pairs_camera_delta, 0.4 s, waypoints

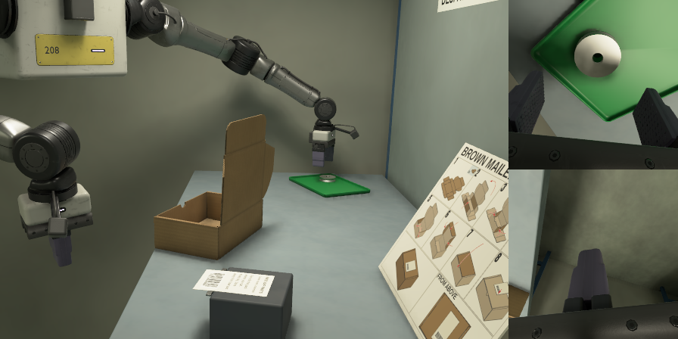R -302 133 840, -1 93 36, -84 18 -50, 0. L 232 -32 1799, -2 98 22, -41 19 -89, 94. Base. Camera 1253, 2 -98 -22

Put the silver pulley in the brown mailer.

R: position x=+0 y=+0 z=-1 | L: position x=+18 y=+53 z=+0 rotation rx=+0.1 ry=+0.0 rz=+0.0 grip=-20 | base forward=+0 left=+0 turn_left=+0.0
